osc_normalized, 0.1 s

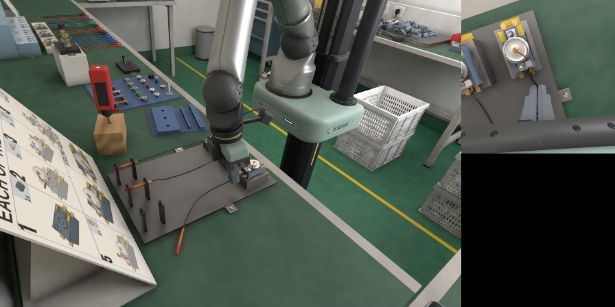R 441 238 51, -16 9 -98, 23 97 5, 0. Base. Camera 772 632 503, -50 -63 -60, -82 57 8

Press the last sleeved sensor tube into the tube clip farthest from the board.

[-0.002, 0.002, -0.002, 0.004, 0.027, 0.047, 1.00, 0.000, 0.000, 0.000]
